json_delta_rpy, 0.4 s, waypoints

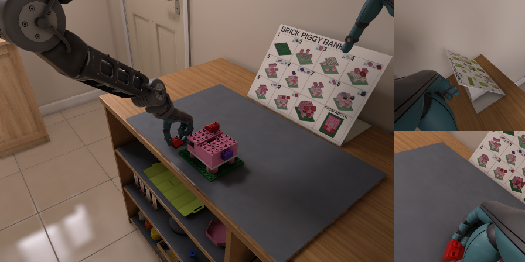R 12 -173 29, 0 -8 -100, -2 100 -8, 30, tips 15 22 125, 24 66 126, 6 67 126, -10 40 66. L 459 -29 406, 0 0 -100, -100 0 0, 96, tips 15 12 123, 21 -106 124, 4 -106 125, -13 -107 122. Base. Camera 680 -590 614, -66 49 -58, 60 80 -1

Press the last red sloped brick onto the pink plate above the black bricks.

{"right": {"position": {"x": -0.3, "y": -0.8, "z": 4.8}, "rotation": {"roll": -0.1, "pitch": 0.0, "yaw": -0.5}, "grip": 0.12, "thumb": {"thumb_x": 2.8, "thumb_y": 30.9, "thumb_z": -10.4}, "index": {"index_x": -2.3, "index_y": -16.5, "index_z": -5.5}, "middle": {"middle_x": 0.0, "middle_y": -11.6, "middle_z": -5.5}, "ring": {"ring_x": 0.0, "ring_y": 0.5, "ring_z": -2.5}}, "left": {"position": {"x": 0.0, "y": -0.1, "z": 0.0}}, "base": {"forward": -0.1, "left": 0.0, "turn_left": 0.0}}
